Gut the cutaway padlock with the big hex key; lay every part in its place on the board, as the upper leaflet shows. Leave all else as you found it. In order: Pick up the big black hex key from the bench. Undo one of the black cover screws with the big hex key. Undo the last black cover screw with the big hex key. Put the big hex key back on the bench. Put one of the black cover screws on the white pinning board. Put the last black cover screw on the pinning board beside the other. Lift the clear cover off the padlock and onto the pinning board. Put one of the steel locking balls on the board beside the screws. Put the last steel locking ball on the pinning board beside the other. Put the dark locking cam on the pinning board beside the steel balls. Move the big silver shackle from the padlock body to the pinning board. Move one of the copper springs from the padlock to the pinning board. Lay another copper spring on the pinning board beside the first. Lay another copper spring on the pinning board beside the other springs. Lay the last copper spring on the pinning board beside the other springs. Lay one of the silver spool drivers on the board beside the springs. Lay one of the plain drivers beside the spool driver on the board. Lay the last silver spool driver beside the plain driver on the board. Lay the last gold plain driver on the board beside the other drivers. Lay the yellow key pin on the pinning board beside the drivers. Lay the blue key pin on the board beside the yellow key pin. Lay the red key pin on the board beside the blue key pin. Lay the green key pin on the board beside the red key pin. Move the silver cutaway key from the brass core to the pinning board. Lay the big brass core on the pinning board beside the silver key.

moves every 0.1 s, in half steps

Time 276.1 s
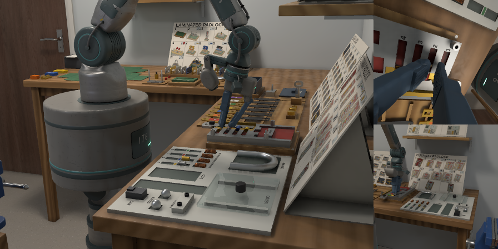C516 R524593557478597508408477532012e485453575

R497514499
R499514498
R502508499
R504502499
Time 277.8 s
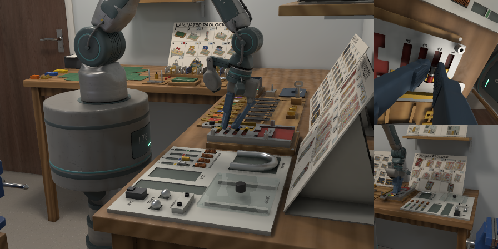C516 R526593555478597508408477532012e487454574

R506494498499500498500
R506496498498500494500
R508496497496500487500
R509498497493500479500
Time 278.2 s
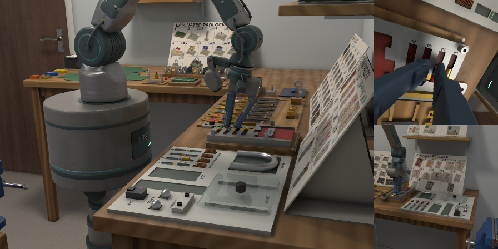C516 R528593555483598506407482532012e485453575

R509498497492500475500
R508498497490500478500
R508496497
R506496498499500496500
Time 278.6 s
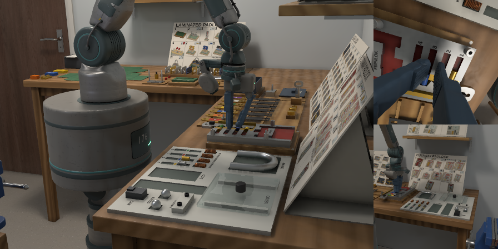C516 R530593554497600501406497533012e481450576

R504498499
hold
hold
hold
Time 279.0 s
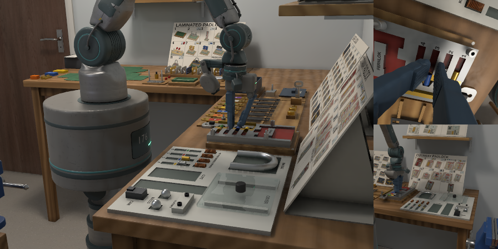C516 R530593554497600501406497533012e481450576

R476496510506500517500
R457496517512500534500
R466504512510500528500
R481514506506500517500
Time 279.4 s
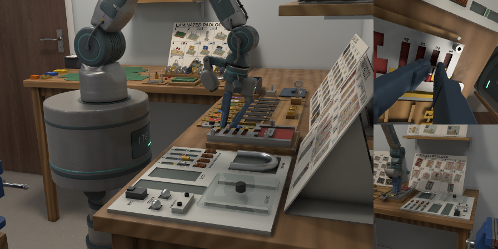C516 R524594556480598507408479532012e485452575

R491514503
R498510501
R504504499
R508500497
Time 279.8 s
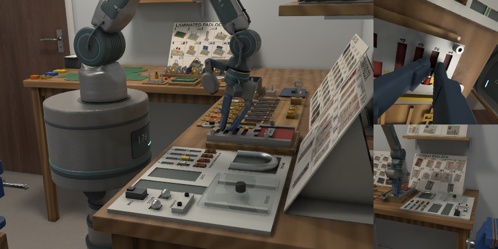C516 R524595556478597508408476532012e487455574

hold
hold
hold
R502498499
R502494499
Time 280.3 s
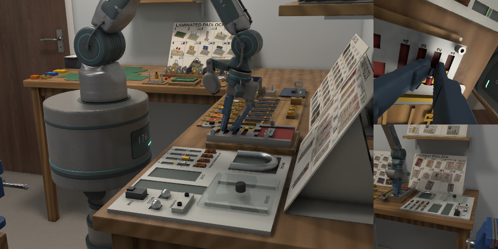C516 R525595556477597508408476532012e488455574

R502492499
R503492501
R503492501
R504490499
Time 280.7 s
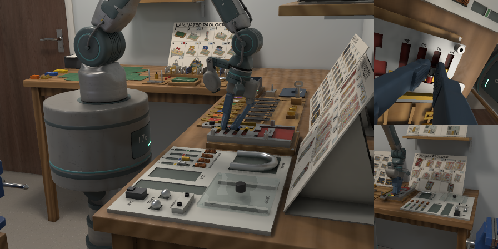C516 R525594556478597508408476532012e487454574

R506492498
R508494497
R509496497499500496500
R509498497497500492500
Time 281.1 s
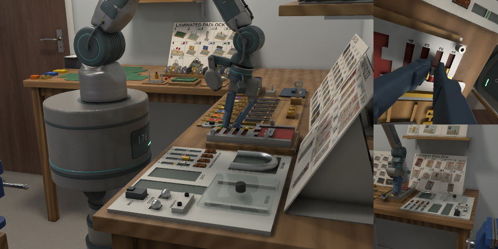C516 R527593555479597507408478532012e487454574

R511500496495502485500
R509502497493502479500
R508502497492500475500
R506502498492500477500
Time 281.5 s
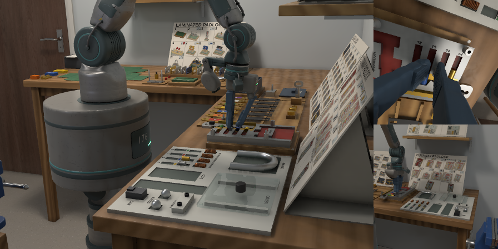C516 R529592554494600503406493533012e483451575

R506502498495500487500
R506502498
hold
hold
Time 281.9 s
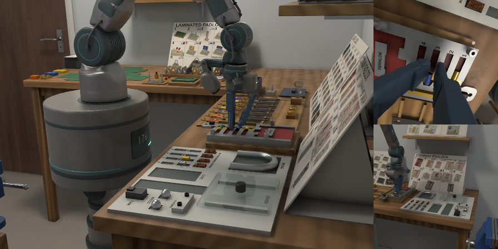C516 R531592554497600501406497533012e481450576

hold
R498498501497500499513
R498494501500506500500
R496488506503536503500
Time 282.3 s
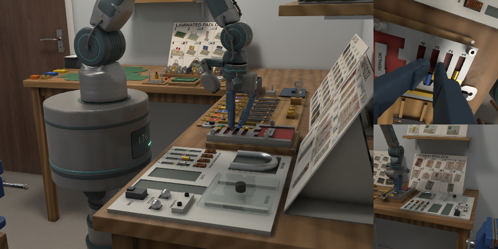C516 R531592554497600502408496538020e481450576

R496484512505570509500
R496488515507592510500
R497496514507604507500
R499498513507608504500
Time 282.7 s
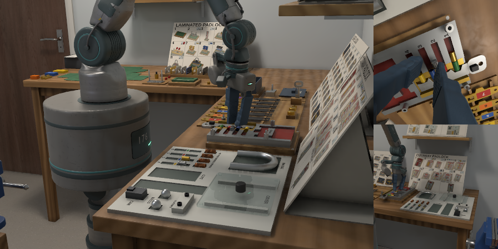C516 R530590557495599510456489589025e481450575

R500498514508608503500
R501498513510610502500
R500500512510602500500
R498500508506562498500
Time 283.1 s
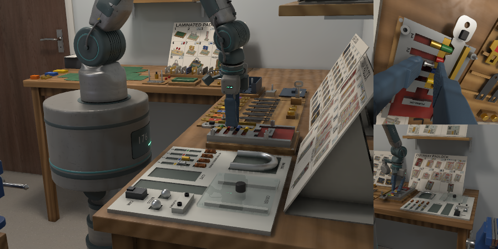C516 R531591559504599517530483594025e479449574

R497498503502520500500
R498496501500502500500
R500498500
R499500503
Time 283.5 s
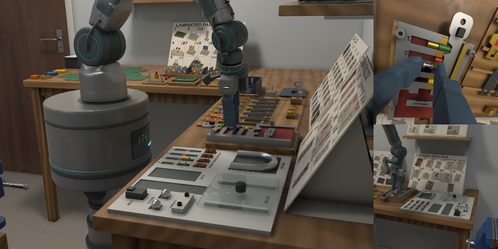C516 R531591559505598517533483593025e478449574

R499510503
R497518503
R496514495
R493502485
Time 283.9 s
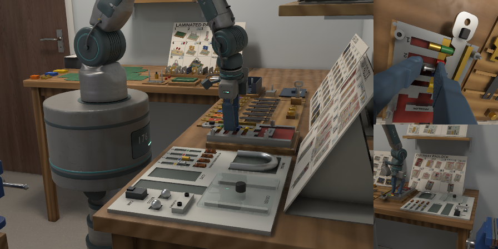C516 R530594559505598517533483593025e480450573

R492496482
R492498484
R494506489
R497512497
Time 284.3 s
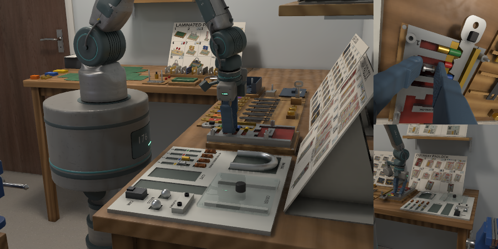C516 R529595555505598517533482593025e480451571

R498510501
hold
hold
R499502503502500499488
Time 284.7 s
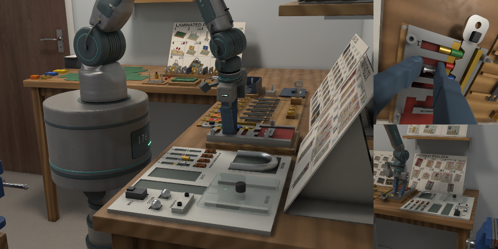C516 R529595555505599516533483593025e480451570

hold
hold
hold
hold
hold
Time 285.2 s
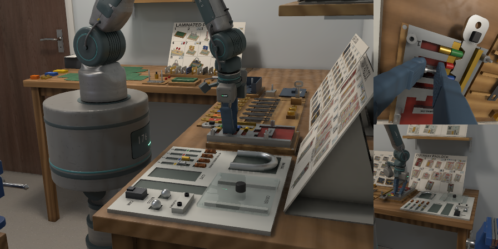C516 R529595555505598517533482593019e480451570

R499502503500500500492
hold
hold
R499484504
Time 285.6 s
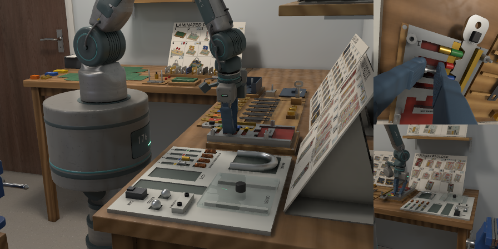C516 R529595555505598517533482593019e480451570

R499470504
R497474503
hold
hold
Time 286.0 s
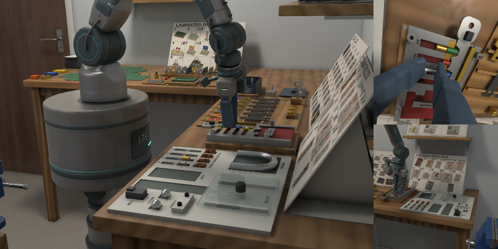C516 R529591555505598517533482593019e478449572

R500498500
R495496498500496500500
R478488484500474500500
R460482467500448500500
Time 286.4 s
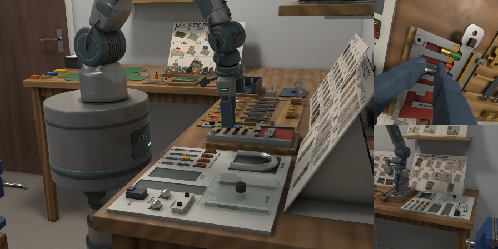C516 R526590553503598518519482596019e477449571

R442488450498428500500
R434498442498416500500
R431502440498410500500
R430502440498410502500
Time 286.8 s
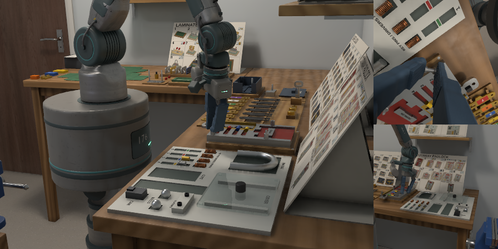C516 R512590540493598517458482589019e473449566

R429500439497410501500
R431502439498410503500
R437506444497412503500
R449516452497422503500
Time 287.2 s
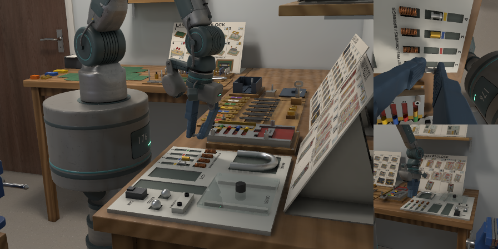C516 R498591527485598509412482545019e469449561

R467534471498454501500
R484548487498484501500
R494534496
R498510501
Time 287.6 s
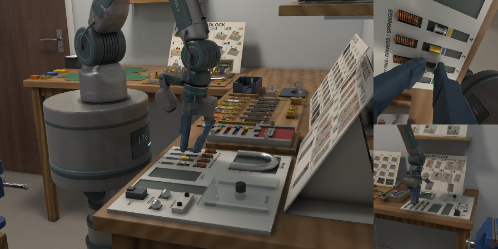C516 R495599524483598506407482532019e472453555

hold
hold
R499510503
R499520503
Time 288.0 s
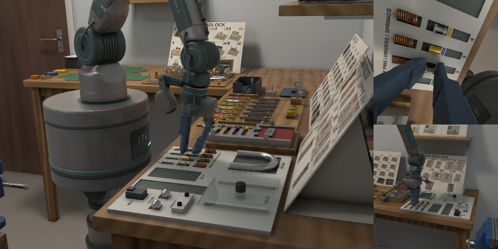C516 R495601524483598506407482532019e473453555

R499514503
hold
hold
R499498503500500500515
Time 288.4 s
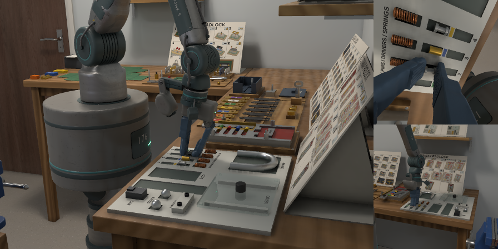C516 R495602524483598506407482532019e474454554

R499498503500500500504
hold
hold
R499492503
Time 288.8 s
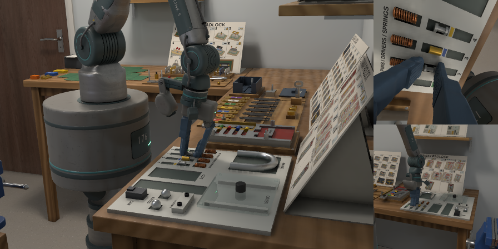C516 R495602524483598506407482532023e474454554

R497478503
R497474503
hold
hold
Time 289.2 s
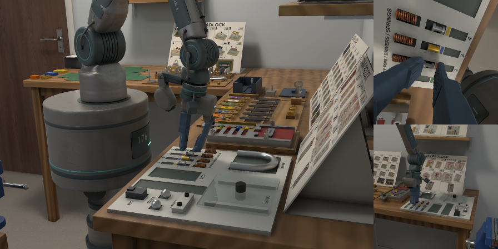C516 R495598524483598506407482532023e472452556

hold
R503460509500500500490
R510428522
R531442553501500502500
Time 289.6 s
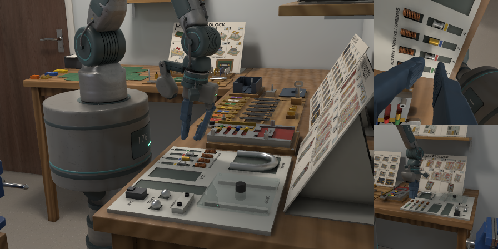C516 R497589527483598506407482533015e468448561

R550476580501500504500
R561494593502500506500
R560496596
R560498596503500503500
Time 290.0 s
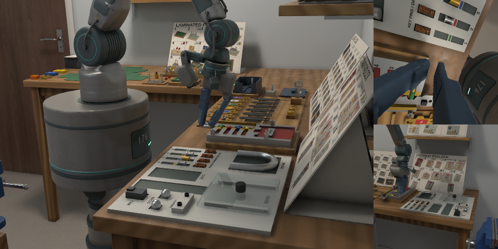C516 R510587547480598506408479532013e474447571

R556502591503500503500
R541520566
R521534537
R507526515
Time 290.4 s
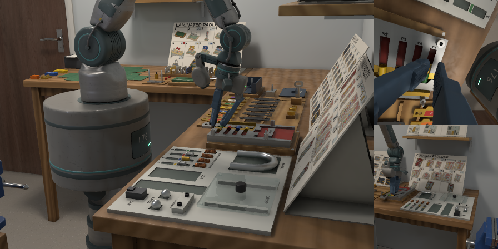C516 R518592558478597507408477532013e482450576

hold
hold
hold
R498506501
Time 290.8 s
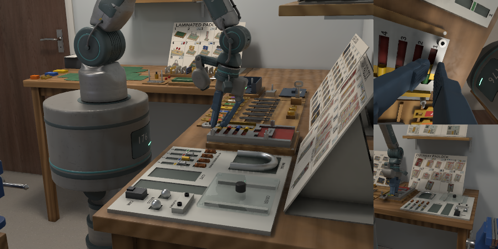C516 R518593559478597507408477532013e482451576

R497514499
R497514499
R500508500
R506502500500500500500
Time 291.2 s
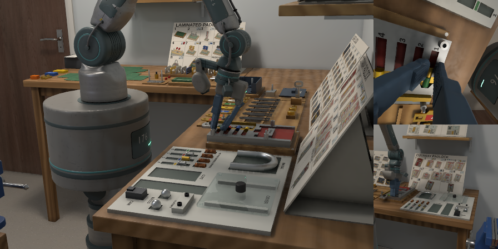C516 R518595558478597507408477532013e484452575

R510502499
hold
hold
hold
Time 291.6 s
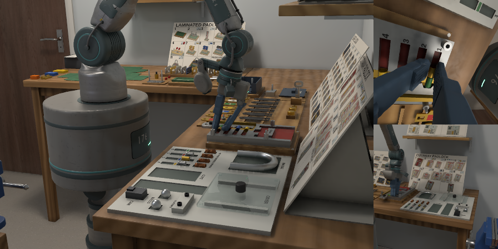C516 R519595558478597508408476532013e485453575

R502498499
R502496499
R502494499
R504492499
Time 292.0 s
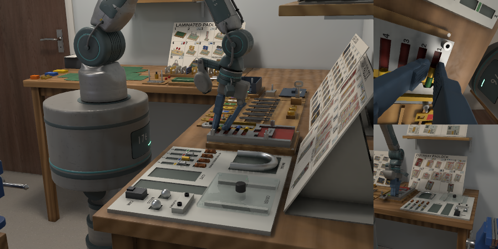C516 R519595558478597508408476532013e485453575

R504490499
R506490498
R508492497
R508494497
